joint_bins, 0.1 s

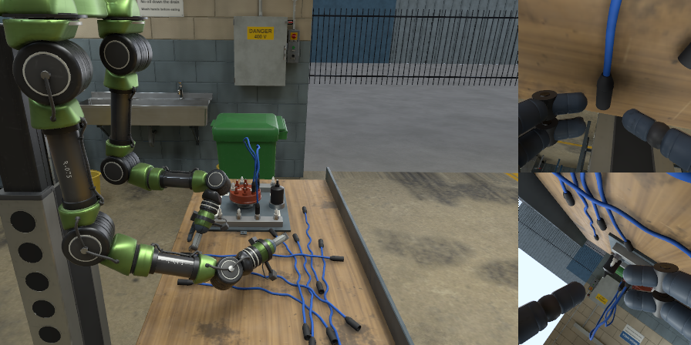R joints -11 -4 76 -51 39 -88, 528 34 104, 33 87 -35, -77 4 -63, 30, tips 0 -24 129, 12 23 131, -12 23 131. L joints -11 -16 107 40 -102 118, 260 114 47, -42 7 -90, 4 -100 -9, 28, tips 0 23 129, 12 -22 131, -12 -22 131. Torso joints 733. Base. Camera 476 -1004 750, 1 93 -36, 100 0 1

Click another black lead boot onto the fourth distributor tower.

128 128 128 128 128 128 61 128 128 128 128 128 128 128 128 128 127 129 123 127 130 127 60 128 128 128 128 128 128 128 128 128 128 128 128 128
